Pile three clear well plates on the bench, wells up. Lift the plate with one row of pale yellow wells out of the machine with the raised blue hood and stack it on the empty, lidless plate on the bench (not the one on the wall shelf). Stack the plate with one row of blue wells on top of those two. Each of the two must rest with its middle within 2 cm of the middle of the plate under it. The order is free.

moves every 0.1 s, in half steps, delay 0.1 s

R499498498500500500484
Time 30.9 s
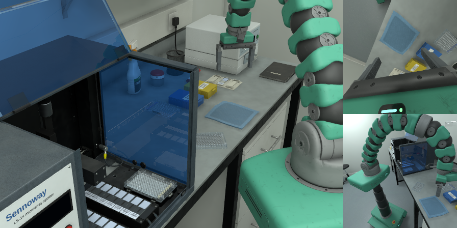C529 R558652613500600499403500477110e571552565

R498494486
R497488467
R493478442500498500500
R488470422500496500500
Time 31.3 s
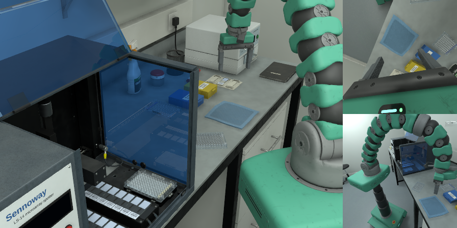C529 R558651608500600500403500476094e571550562

R486466406500494500500
R485464400503494501500
R485464400503492501500
R484464396500490500500
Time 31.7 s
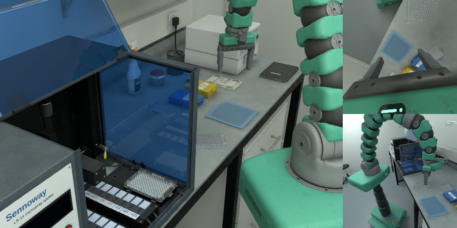C529 R555644588500600502404500472094e570539547

R484466396500488500500
R484464396503486501500
R484464398503484501500
R484466398500484500500
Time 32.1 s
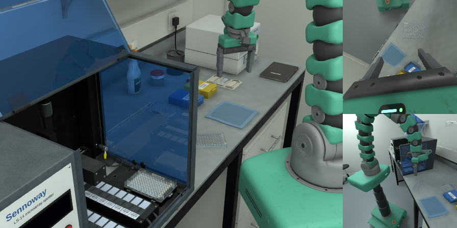C529 R552637566499600505407501463094e570529527

R482464397501484502500
R480464393501484502500
R479462396501482502500
R480464398501482502500
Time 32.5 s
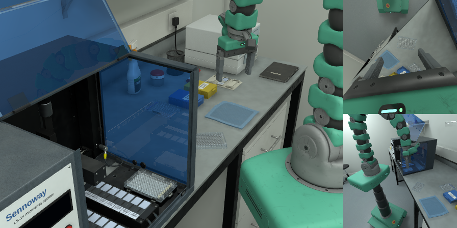C529 R548630544498600508412502452094e571521505

R479464400501484502500
R477464397501484502500
R475464396501484502500
R475464396501482502500
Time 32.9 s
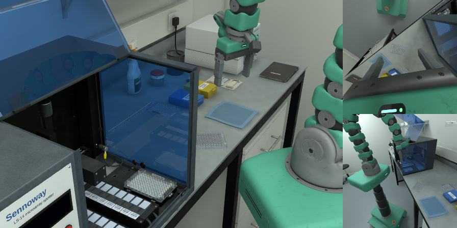C529 R544623522495599510419502442094e575517484

R471468397501484502500
R469472398501484502500
R465476399501484502500
R464482402501484502500
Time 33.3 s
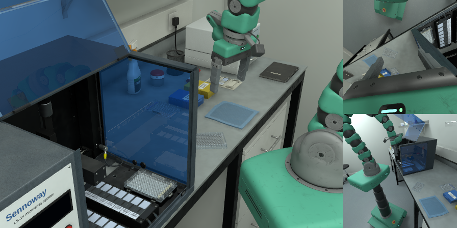C529 R538617500493599512426503432094e580515464

R458492407499486503500
R451502410499488503500
R443516413501488502500
R435534424503490503500
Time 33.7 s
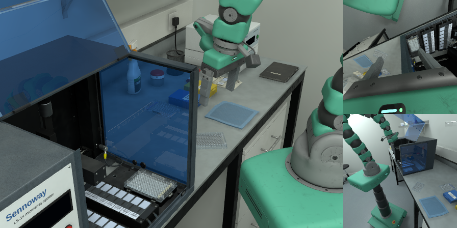C529 R529616481490599513433503426094e581515452

R428552439502492506500
R425566458502492506500
R429576476502494506500
R429580491502496506500
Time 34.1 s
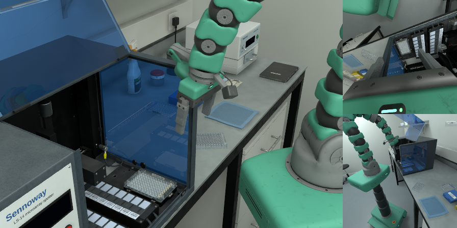C529 R513629470487598516438505422094e566521445

R433582505502496506500
R435582515503494507500
R436584523503494507500
R441584530503494507500
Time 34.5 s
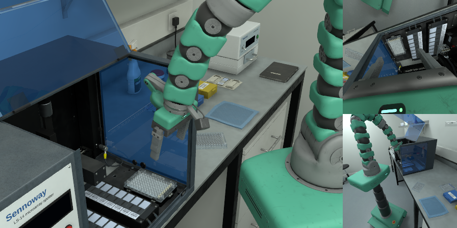C529 R497649472483597518441505420094e538534447

R444586537505492507500
R450584541505492507500
R457580542503492507500
R468574542502494506500
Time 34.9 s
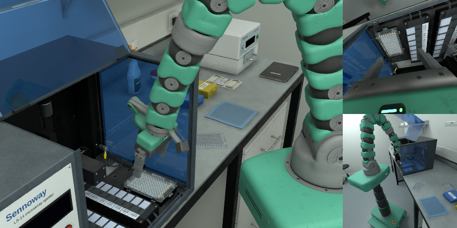C529 R487666480480596520445506417094e523545452

R479562537502496506500
R491546525
R498528516502498504500
R501514508
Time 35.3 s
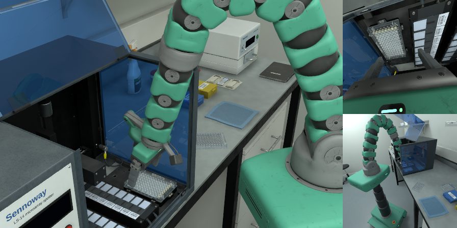C529 R484678487477595521447505416094e512557461

hold
R500498500500500500500
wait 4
R499496498
hold
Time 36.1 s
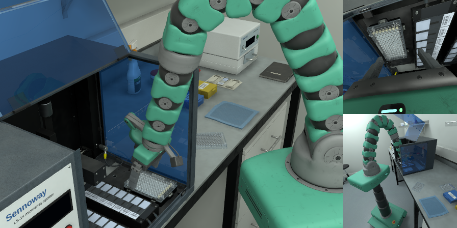C529 R484679488476595521447505415094e511559462

hold
hold
R507508510
R512516519
R512520523
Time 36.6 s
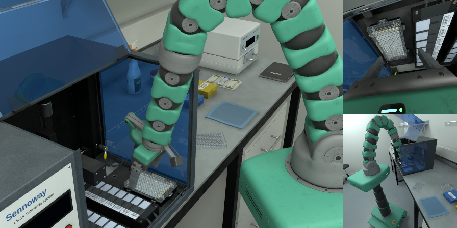C529 R485681489476595521447505415094e510560464

R511518519
R511522515
R507522510
R502524506
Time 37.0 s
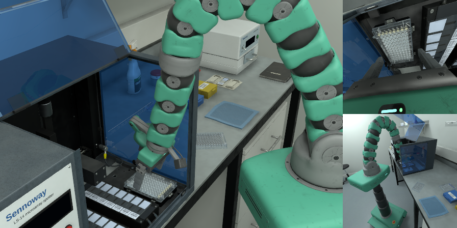C529 R487686493477595520447505415094e508564469

R500522500
R502514499
R502504499
R500500500
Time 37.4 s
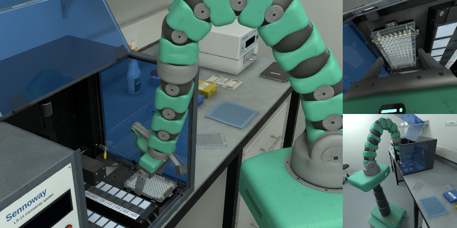C529 R487690493476595521447505415094e507568469

R499498498500500500481
hold
R500498500
hold
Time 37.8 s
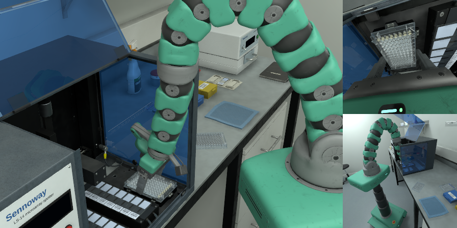C529 R487690493476595521447505415080e507568469

R501496502
R500488500500500500494
R500478500
R498468496
R497470493
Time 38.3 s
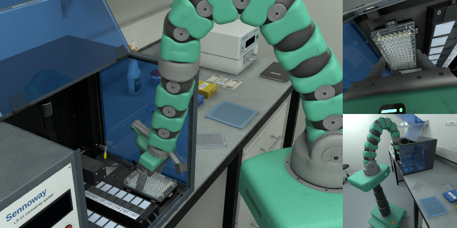C529 R487687493476595521447505415080e508566469

R496480495
hold
hold
hold
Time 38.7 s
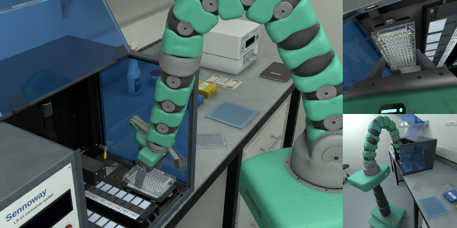C529 R486684492476595521447505415080e509562468

R497478493
R495458483
R496436471500498500500
R499420463
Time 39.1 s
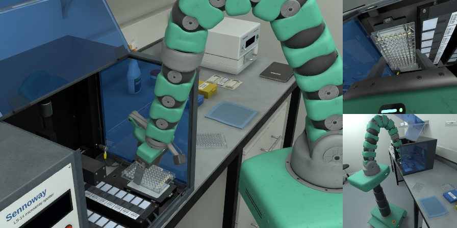C529 R486678490476595521447505415080e512559465

R506408458499498498500
R516404456
R526406458499498498500
R534406457499496498500
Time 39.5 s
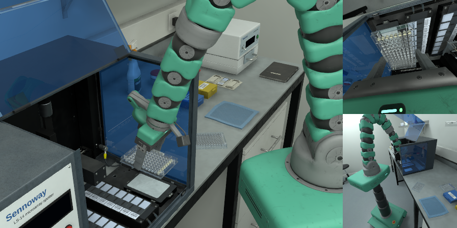C529 R489656480476595520449505414080e529540453

R539408459499494498500
R547412462499494498500
R553414466499494498500
R558416468498494496500
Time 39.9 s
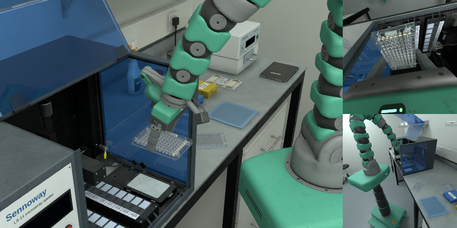C529 R499637472475595519453505412080e551527447

R562418473498492496500
R567420478499490498500
R573422482501488497500
R575424487501488497500
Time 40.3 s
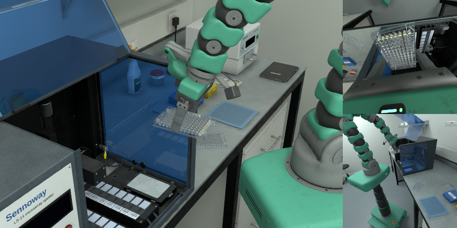C529 R511622467474595517458504409080e570520446

R577428497499486498500
R582432508499484498500
R579440527501482497500
R572450541501478497500
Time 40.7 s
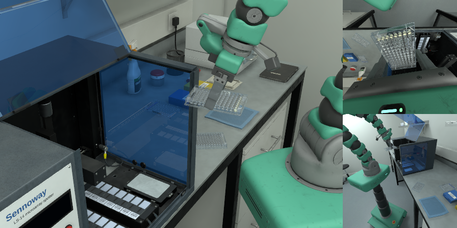C529 R529607468472595514469504405080e596515449

R553468547501482497500
R531482547501486497500
R521492548501486497500
R521494548500488500500
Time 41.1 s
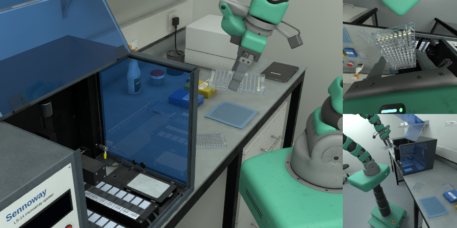C529 R539601477472595510482505402080e611514457

R521498548500488500500
R513506551502488499500
R510510554502490499500
R508510555500490500500
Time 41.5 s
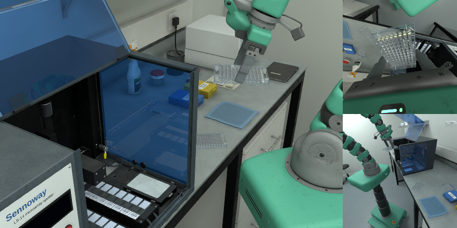C529 R543603490471595507492505400080e614515465

R506520565500488500500
R502532580502486499500
R495544585502488499500
R491556586502488499500
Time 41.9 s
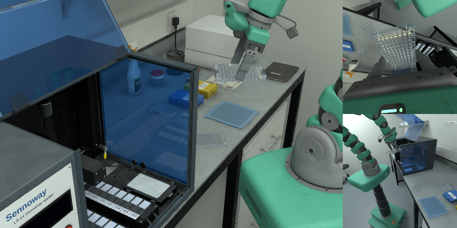C529 R543608503471596503501504400080e612517474

R485562582502490499500
R482568575502494499500
R477574569503496501500
R477578562504496500500
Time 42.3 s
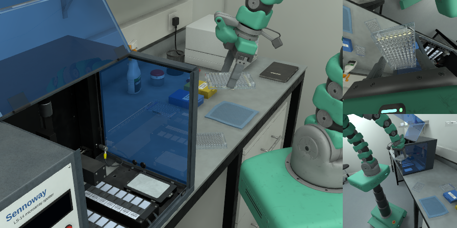C529 R540623521471596501508503400080e603522495

R473580559
R474582557
R475586554502500499500
R472584551
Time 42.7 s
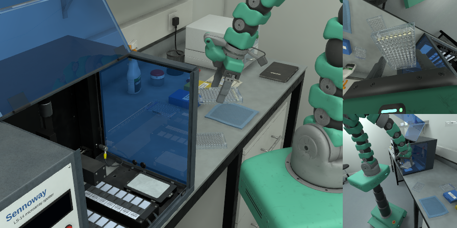C529 R534641534471596501510504401080e591531514

R473586549
R476590545
R478586544
R481578541
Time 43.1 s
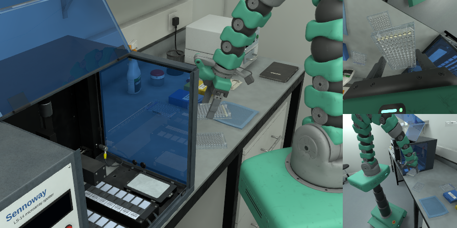C529 R529661545472596501510504401080e578544531

R482562534
R486546523
R491524510
R496508500
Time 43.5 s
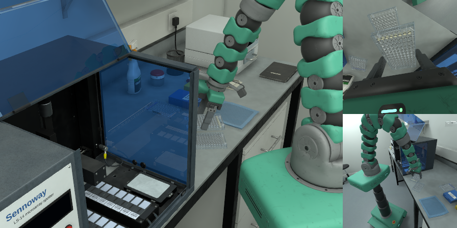C529 R526674552471596501510504401080e571556542

hold
hold
R499496498
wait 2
R499496498
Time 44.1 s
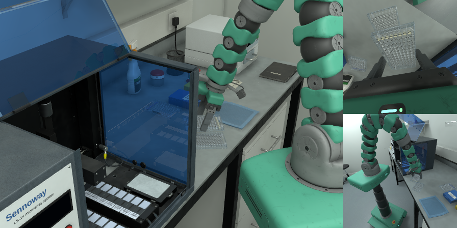C529 R526675552471596502510505401080e570557542

hold
hold
R505510507
R511526515
R517538523500502500500
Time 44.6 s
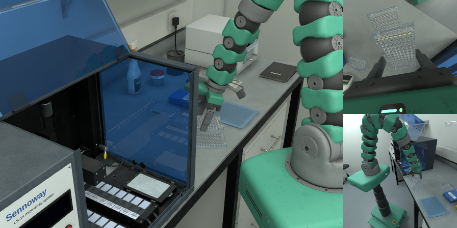C529 R526675552471596502510505401080e570558543

R519544529
R518542527
R515540520501500497500
R507534512
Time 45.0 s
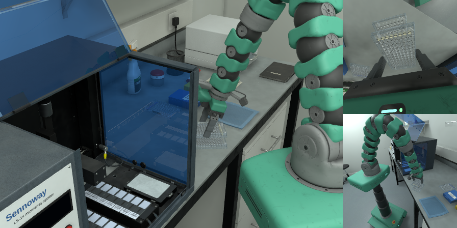C529 R530685558471596501509504400080e572567550

R503530507
R503522501
R502514499
R499504498
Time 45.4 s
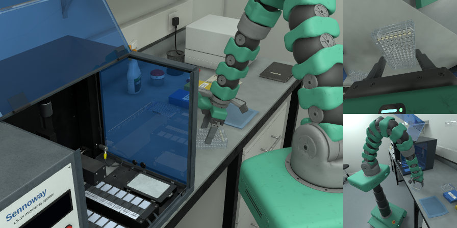C529 R531693560472596502509504401080e570572554

R500500500
hold
hold
R500498500
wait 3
R499498498500500500514
hold
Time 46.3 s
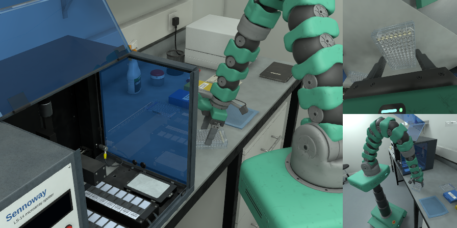C529 R531693560472596502509504400080e570573554

hold
hold
R502494499
R502484499
